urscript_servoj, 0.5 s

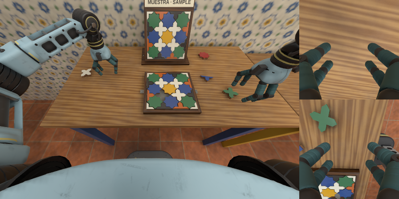R joints 107 89 -88 119 -80 107 30, 366 -379 122, 0 0 -100, -100 -4 0, 63, tips 19 -40 131, 19 39 131, -19 39 131, -19 -39 131. L joints 93 41 -86 79 -89 96 -43, 551 224 66, 0 0 -100, 15 -99 0, 62, tips 19 39 131, 19 -39 131, -19 -39 131, -19 39 131. Torso joints 572. Base. Head 0 57. Camera 123 -1 439, 54 0 -84, 0 -100 0
servoj([1.8658, 1.5471, -1.5290, 2.0849, -1.3972, 1.8591, 0.5193]) # right
rq_move(112) # right
set_thumb([0.019, -0.040, 0.131]) # right
set_index([0.019, 0.039, 0.131]) # right
set_middle([-0.019, 0.039, 0.131]) # right
set_ring([-0.019, -0.039, 0.131]) # right
servoj([1.6261, 0.7087, -1.5066, 1.3847, -1.5450, 1.6740, -0.7420]) # left
rq_move(114) # left
set_thumb([0.019, 0.039, 0.131]) # left
set_index([0.019, -0.039, 0.131]) # left
set_middle([-0.019, -0.039, 0.131]) # left
set_ring([-0.019, 0.039, 0.131]) # left
set_torso([0.572])
set_base([0.000, 0.000, 0.0000])
set_head([-0.0013, 1.0004])

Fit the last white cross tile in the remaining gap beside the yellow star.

servoj([1.8622, 1.5489, -1.5324, 2.0878, -1.4013, 1.8536, 0.5190]) # right
rq_move(111) # right
set_index([0.019, 0.040, 0.131]) # right
set_middle([-0.019, 0.040, 0.131]) # right
set_ring([-0.019, -0.040, 0.131]) # right
servoj([1.6300, 0.7845, -1.5294, 1.0534, -1.5747, 1.6595, -1.0570]) # left
rq_move(112) # left
set_torso([0.575])
set_head([-0.0039, 1.0003])
